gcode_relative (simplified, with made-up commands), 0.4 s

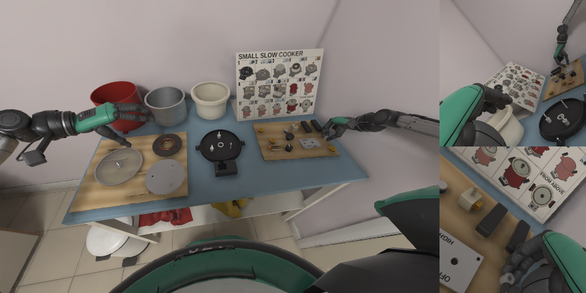R 463 -566 25, 0 1 -100, 100 0 0, 6, tips 16 37 124, 24 60 125, 6 56 125, -10 40 63, -21 39 57. L 446 178 192, 20 -55 -81, -27 76 -59, 96, tips 15 12 123, 21 -106 124, 4 -106 125, -13 -107 122, -28 -104 102. Base. Head -9 48. Camera 102 -12 513, 61 -10 -79, -16 -99 1

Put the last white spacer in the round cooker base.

T1 G91 G1 X0.2 Y-0.1 Z2.7 A0.0 B0.0 C0.0 S0.0
T1 M100 (thumb) -1.0 0.1 0.2
T1 M100 (index) -0.7 -0.7 -1.1
T1 M100 (middle) 0.2 -1.0 -0.2
T1 M100 (ring) 0.1 -0.1 -2.8
T1 M100 (little) 0.2 0.6 -1.9
